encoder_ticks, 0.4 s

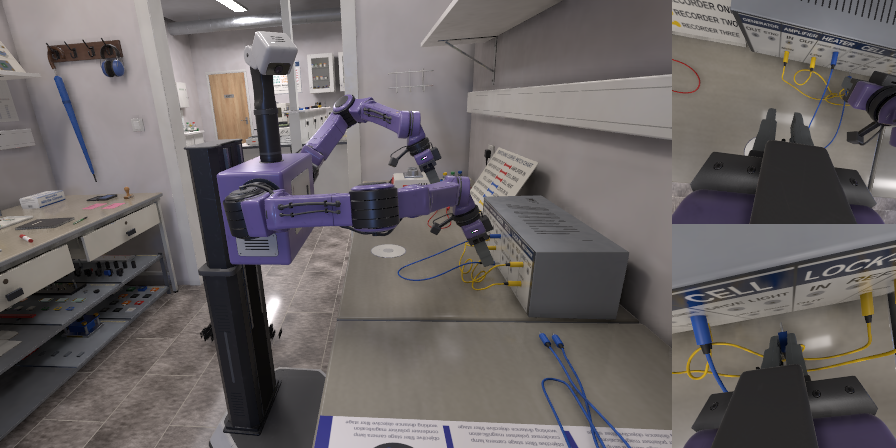R joints 97 18 79 79 -80 -84 89, 633 -37 64, 42 0 -91, 1 -100 0, 11. L joints 146 37 52 111 -50 -78 85, 519 142 223, 42 0 -91, 1 -100 0, 23. Torso joints 628. Base. Camera 397 -1003 486, -16 94 -31, 99 15 -6
3149,2258,2949,2952,1133,1092,3058,11,3708,2467,2644,3309,1484,1158,3012,23,628,0,0,2048

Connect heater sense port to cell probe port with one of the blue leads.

3146,2248,2949,2927,1133,1099,3040,0,3707,2467,2644,3309,1483,1159,3012,23,628,0,0,2048
